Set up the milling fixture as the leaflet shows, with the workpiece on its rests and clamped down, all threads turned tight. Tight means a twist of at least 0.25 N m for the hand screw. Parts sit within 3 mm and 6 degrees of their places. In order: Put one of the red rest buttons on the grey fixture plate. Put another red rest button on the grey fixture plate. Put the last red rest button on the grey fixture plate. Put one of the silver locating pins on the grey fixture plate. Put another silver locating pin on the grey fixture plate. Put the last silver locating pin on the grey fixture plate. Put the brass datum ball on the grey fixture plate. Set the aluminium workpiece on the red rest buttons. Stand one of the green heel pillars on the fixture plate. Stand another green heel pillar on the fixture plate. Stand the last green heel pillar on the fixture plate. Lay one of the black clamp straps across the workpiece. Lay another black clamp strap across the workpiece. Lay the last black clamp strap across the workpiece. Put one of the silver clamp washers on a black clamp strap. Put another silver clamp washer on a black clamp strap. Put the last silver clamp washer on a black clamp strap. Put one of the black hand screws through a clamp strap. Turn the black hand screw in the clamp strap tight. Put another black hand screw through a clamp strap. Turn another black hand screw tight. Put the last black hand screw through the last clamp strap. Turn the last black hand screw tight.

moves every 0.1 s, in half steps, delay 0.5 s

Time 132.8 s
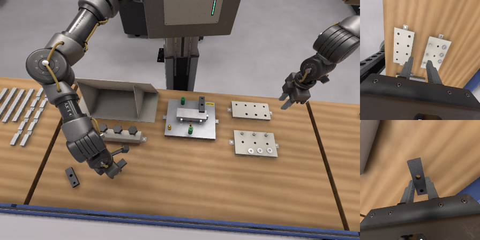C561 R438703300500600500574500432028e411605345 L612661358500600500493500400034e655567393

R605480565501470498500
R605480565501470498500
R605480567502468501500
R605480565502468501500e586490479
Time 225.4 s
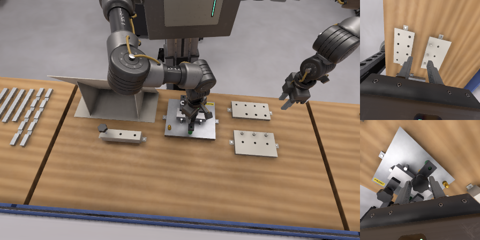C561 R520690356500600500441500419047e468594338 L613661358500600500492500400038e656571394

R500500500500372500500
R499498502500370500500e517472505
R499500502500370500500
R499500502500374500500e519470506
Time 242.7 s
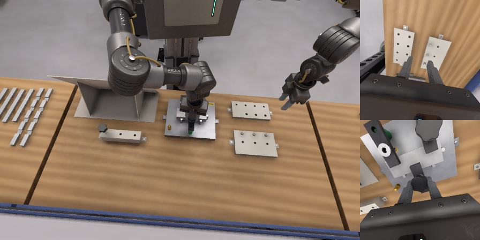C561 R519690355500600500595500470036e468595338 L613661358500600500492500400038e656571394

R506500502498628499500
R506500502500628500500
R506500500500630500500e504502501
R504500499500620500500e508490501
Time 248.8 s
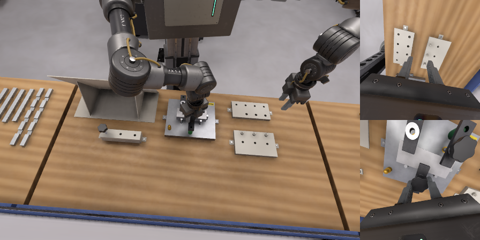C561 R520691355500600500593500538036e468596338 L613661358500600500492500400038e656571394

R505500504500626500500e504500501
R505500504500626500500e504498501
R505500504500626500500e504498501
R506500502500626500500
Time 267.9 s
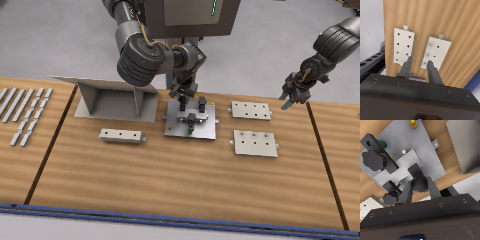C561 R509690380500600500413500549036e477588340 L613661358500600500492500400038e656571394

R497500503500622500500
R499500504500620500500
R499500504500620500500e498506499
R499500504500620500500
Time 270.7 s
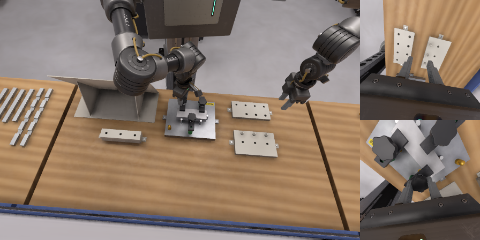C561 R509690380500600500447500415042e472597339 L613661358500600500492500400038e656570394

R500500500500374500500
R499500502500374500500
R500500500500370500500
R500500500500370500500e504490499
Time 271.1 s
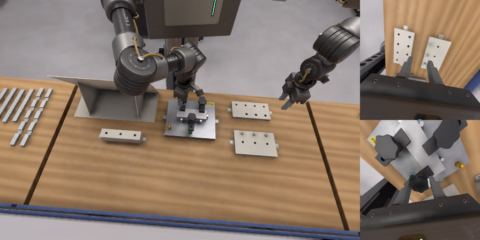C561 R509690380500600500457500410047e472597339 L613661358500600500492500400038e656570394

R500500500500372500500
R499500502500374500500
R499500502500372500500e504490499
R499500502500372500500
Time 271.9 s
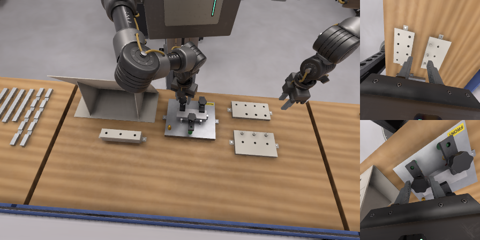C561 R509690380500600500596500471047e474594339 L613661358500600500492500400038e656571394

R500498500500372500500
R498500499500374500500
R497500501501374498500e502490501 Le498500499
R498500499501372498500
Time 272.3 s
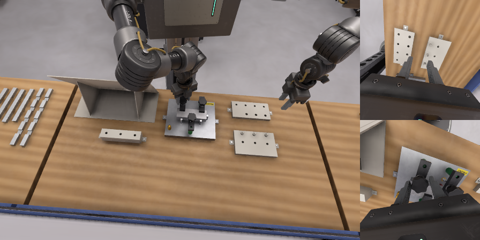C561 R509690380500600500584500554047e475592339 L613661358500600500492500400038e656570394

R500500500500372500500
R500500500500370500500
R500500500500370500500
R500500500500372500500e506488500
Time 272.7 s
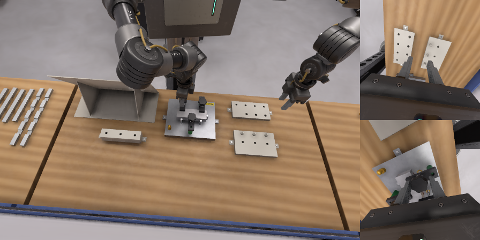C561 R509690380499600500513500599047e476590339 L613661358500600500492500400038e656570394

R500500500500372500500
R500500500500400500483
R500500500500444500500
hold
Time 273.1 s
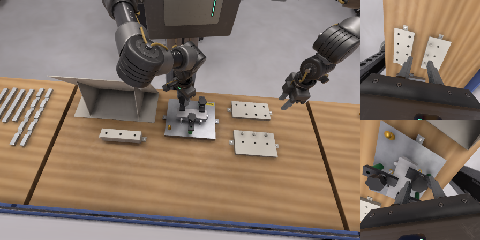C561 R509690380500600500432500573047e477589340 L613661358500600500492500400038e656570394

hold
hold
hold
R500500500500526500500
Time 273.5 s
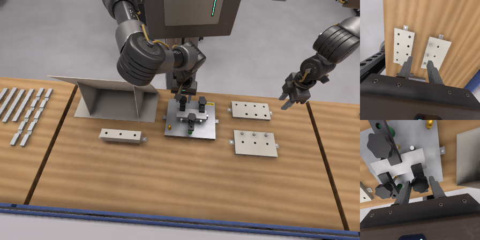C561 R509690380500600500400500506047e477587340 L613661358500600500492500400038e656570394

R500500500500572500490
R500500500500610500500e498506499
R500500500500626500500
R499500502500628500500
R499500502500628500500
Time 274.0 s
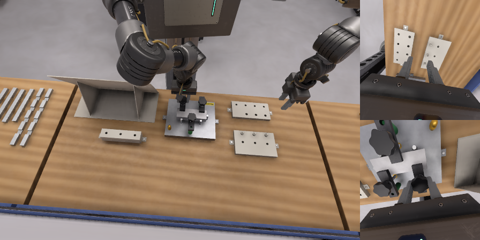C561 R509690380500600500400500503036e477587340 L613661358500600500492500400038e656570394

R499500502500628500500e498506499
R499500502500628500500
R499500502500630500500
R499500504500628500500e496508499
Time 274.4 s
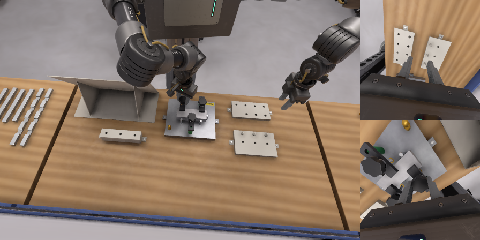C561 R509690380500600500421500561036e477588340 L613661358500600500492500400038e656571394

R499500504500628500500
R499500504500626500500
R501500504500628500500
R501500504500628500500e495506496
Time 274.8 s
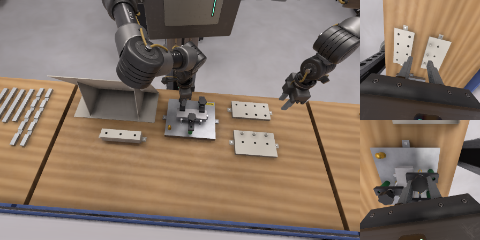C561 R509690379500600500495500600036e476590340 L613661358500600500492500400038e656570394

R501500504500628500500
R501500504500628500500
R501500504500628500500e496508499
R501500503500626500500
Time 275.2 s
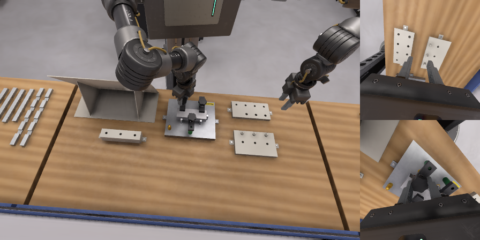C561 R509690379500600500573500568036e475591339 L613661358500600500492500400038e656570394

R501500503500628500500
R501500503500628500500
R503500503500630500500e500504500
R503500503500628500500
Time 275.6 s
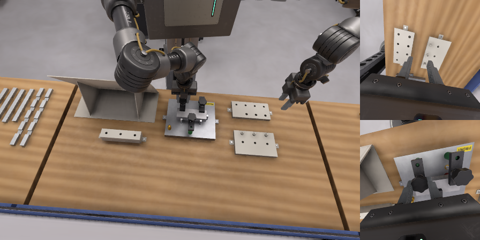C561 R509690379500600500599500487036e474593339 L613661358500600500492500400038e656570394

R501500503500626500500
R502500501500628500500
R502500501500604500500
R502500501500556500500
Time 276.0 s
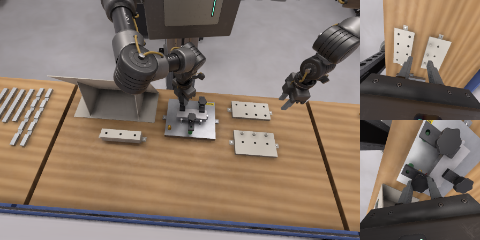C561 R509690379500600500554500416036e472595339 L613661358500600500492500400038e656570394

hold
hold
hold
R502498501500498500511
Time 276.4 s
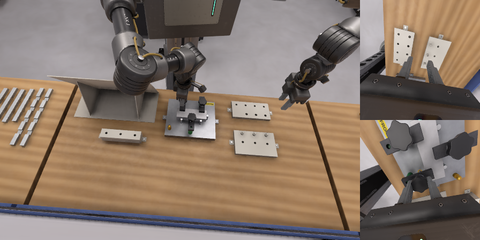C561 R509690380500600500470500404036e472597339 L613661358500600500492500400038e656570394

hold
hold
hold
R500500500
hold
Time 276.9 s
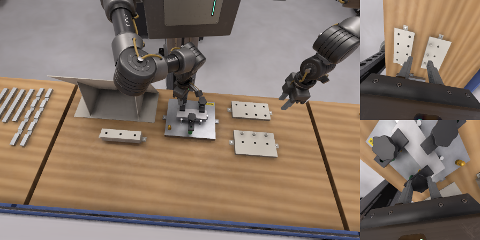C561 R509690380500600500448500415036e472597339 L613661358500600500492500400038e656570394

R500500500500474500500
R500500500500428500500e506488500
R500500500500390500500
R500500500500374500500
R499500502500374500500
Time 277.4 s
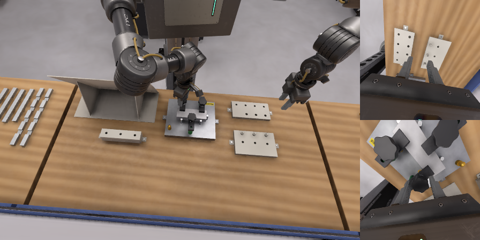C561 R509690380500600500449500414047e472597339 L613661358500600500492500400038e656570394

R499500502500374500500
R499500502500372500500e506490500
R500500500500372500500
R500500500500372500500
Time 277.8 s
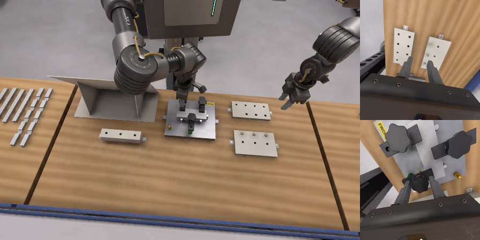C561 R509690379500600500487500401047e473596339 L613661358500600500492500400038e656570394

R500500500500372500500e506492502
R497500501500374500500
R498500499500374500500
R497500501500370500500e504490499
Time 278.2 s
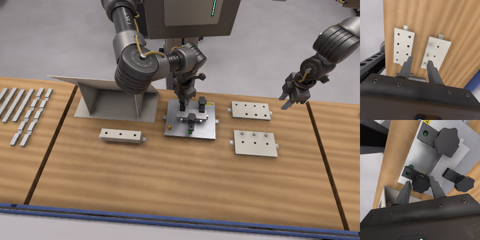C561 R510690380500600500567500426047e473595339 L613661358500600500492500400038e656570394

R500498500501372498500
R500498500500372500500
R500500500500374500500e506486500
R497500501500372500500
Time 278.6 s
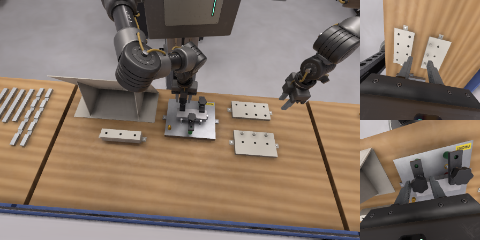C561 R510690380500600500600500504047e474593339 L613661358500600500492500400038e656570394

R498500499500372500500
R498500499500374500500
R500500500500372500500
R500500500500372500500e506488500
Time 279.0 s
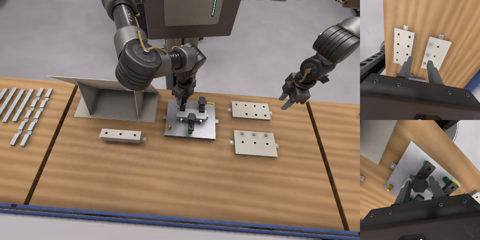C561 R509690380500600500569500572047e475591339 L613661358500600500492500400038e656570394

R500500500500372500500
R500500500500372500500
R500500500500372500500
R500500500500400500483
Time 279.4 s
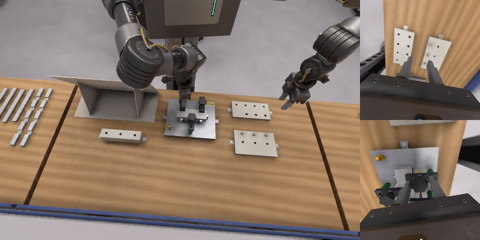C561 R509690380500600500479500598047e476589340 L613661358500600500492500400038e656570394

R500500500500446500500
hold
hold
hold
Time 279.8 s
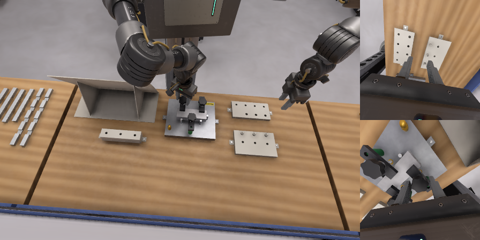C561 R509690380500600499411500546047e477588340 L613661358500600500492500400038e656570394

hold
R500498500500500500500
hold
R500500500500526500500
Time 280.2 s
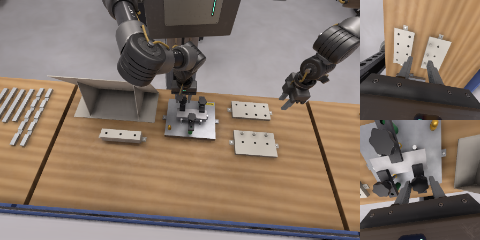C561 R509690380500600499400500502047e478587340 L613661358500600500492500400038e656570394

R500500500500572500490e498500499 Le498500499
R500500500500610500500
R500500500500626500500
R499500502500626500500
R499500502500628500500e496508499
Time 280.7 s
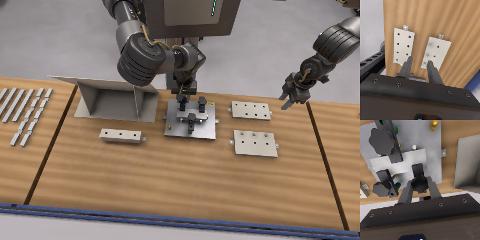C561 R509690380500600499400500502036e478587340 L613661358500600500492500400038e656570394

R499500502500630500500
R499500502500628500500
R499500502500628500500e496506499
R499500504500628500500
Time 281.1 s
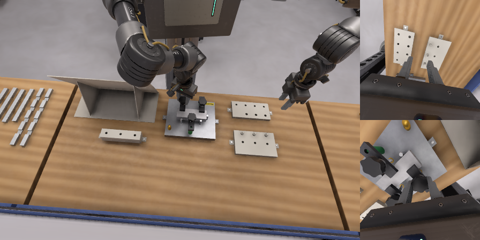C561 R509690380500600500414500551036e477588340 L613661358500600500492500400038e656570394

R499500504500628500500
R499500504500628500500
R499500504500628500500e494508498
R501500504500628500500
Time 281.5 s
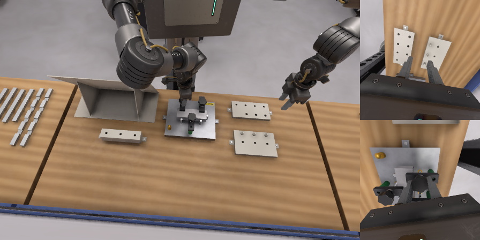C561 R509690379499600500495500600036e476590339 L613661358500600500492500400038e656570394

R501500504500628500500
R501500504500628500500
R501500504500628500500e501506503
R501500504500630500500
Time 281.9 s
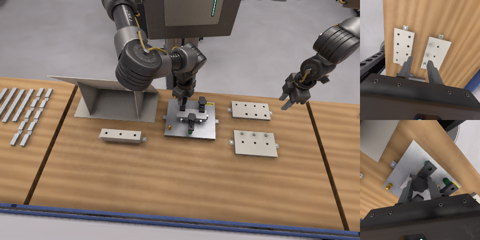C561 R509690379500600500573500568036e475592339 L613661358500600500492500400038e656570394

R503500503500628500500
R503500503500628500500
R503500503500628500500
R503500503500628500500e502504501
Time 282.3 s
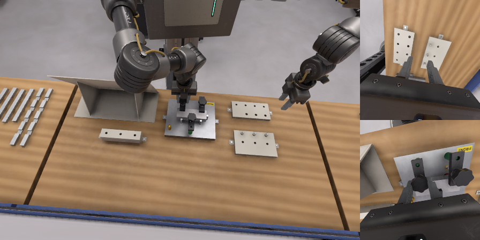C561 R509690379500600500599500488036e473594339 L613661358500600500492500400038e656570394

R504500501500630500500
R502500501500628500500
R502500501500602500500
R502500501500556500500
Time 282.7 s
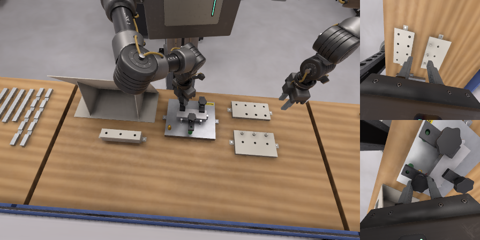C561 R509690379500600500554500416036e472595339 L613661358500600500492500400038e656570394

hold
hold
hold
R502500501500500500511
